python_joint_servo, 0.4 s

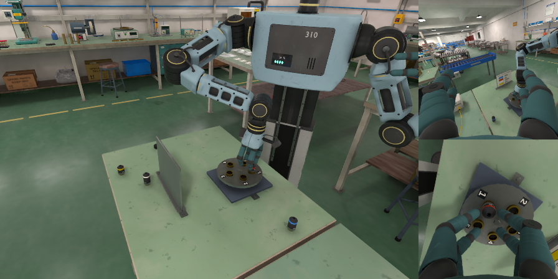R joints 72 27 -110 121 -119 80 -75, 281 -65 84, 0 -8 -100, 100 -7 0, 28, tips 19 -22 131, 19 22 132, -19 22 131, -19 -22 131. L joints -1 22 61 135 -57 99 -128, 309 290 476, 49 -87 -7, -87 -48 -16, 112, tips 19 66 131, 19 -66 131, -19 -66 131, -19 66 131. Torso joints 794. Base. Camera 975 134 596, -76 -40 -51, -47 88 2
right.servo_j([1.252, 0.478, -1.920, 2.118, -2.071, 1.397, -1.316])
right.gripper.move(0.028)
right.move_thumb(0.019, -0.022, 0.131)
right.move_index(0.019, 0.022, 0.132)
right.move_middle(-0.019, 0.022, 0.131)
right.move_ring(-0.019, -0.022, 0.131)
left.servo_j([-0.020, 0.385, 1.062, 2.349, -1.002, 1.726, -2.228])
left.gripper.move(0.112)
left.move_thumb(0.019, 0.066, 0.131)
left.move_index(0.019, -0.066, 0.131)
left.move_middle(-0.019, -0.066, 0.131)
left.move_ring(-0.019, 0.066, 0.131)
torso.move(0.794)
base.move(0.000, 0.000, 0.000)

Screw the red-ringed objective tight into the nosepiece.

right.servo_j([1.399, 0.419, -2.062, 2.109, -2.078, 1.250, -2.232])
right.move_index(0.019, 0.022, 0.131)
right.move_ring(-0.019, -0.021, 0.130)
